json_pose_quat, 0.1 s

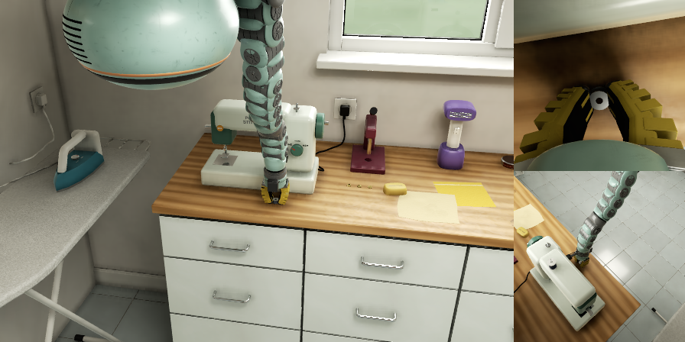R 432 183 14, 10 11 -99, 71 -70 0, 16. Camera -423 -1009 866, 49 74 -46, 83 -55 -1
{"arm": {"position": [0.432, 0.183, 0.014], "rotation": [0.032, -0.919, -0.386, -0.070], "gripper": 0.016}}

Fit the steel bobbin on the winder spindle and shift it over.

{"arm": {"position": [0.432, 0.184, 0.015], "gripper": 0.011}}
